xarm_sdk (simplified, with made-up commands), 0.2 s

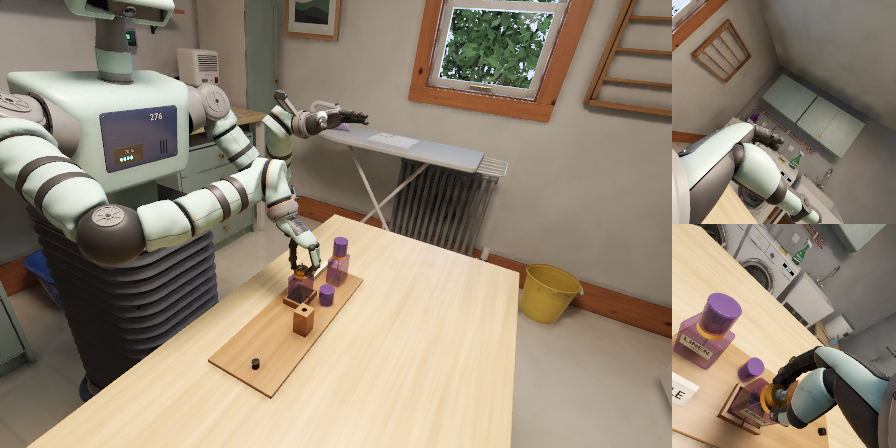R 531 7 96, 1 -1 -100, 97 -25 1, 21, tips 4 20 104, 20 52 104, 7 56 105. L 516 178 374, 77 -63 7, -61 -77 -19, 81, tips 13 10 103, 18 -89 104, 3 -89 105. Camera 820 -515 518, -35 81 -46, 89 44 10
right.set_servo_cartesian([531.0, 7.2, 95.6, 179.3, 0.2, 75.8])
right.set_gripper_position(223)
right.move_thumb(3.8, 20.4, 103.7)
right.move_index(20.3, 52.0, 104.2)
right.move_middle(7.2, 56.3, 104.5)
left.set_servo_cartesian([515.9, 178.2, 374.3, -69.4, -78.2, -149.6])
left.set_gripper_position(850)
left.move_thumb(12.7, 10.2, 103.3)
left.move_index(17.8, -89.0, 104.3)
left.move_middle(3.4, -89.5, 105.3)

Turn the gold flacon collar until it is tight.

right.set_servo_cartesian([530.6, 6.2, 94.2, 180.1, 0.2, 75.9])
right.set_gripper_position(264)
right.move_thumb(3.8, 18.5, 103.7)
right.move_index(20.3, 54.5, 104.3)
right.move_middle(7.2, 59.3, 104.5)
left.set_servo_cartesian([515.7, 177.9, 374.7, -69.6, -78.2, -149.4])
